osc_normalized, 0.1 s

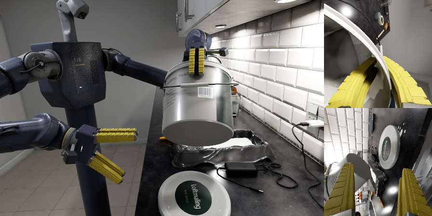R 561 -346 126, 84 39 -38, -34 -16 -93, 110. L 693 -136 321, 22 -86 -47, 11 -45 88, 1. Camera 877 -761 409, -43 86 -27, 90 43 -6

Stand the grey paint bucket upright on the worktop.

[0.000, 0.000, 0.000, 0.000, 0.000, 0.000, -1.00, -0.087, 0.039, 0.005, 0.088, 0.020, -0.008, 0.99]
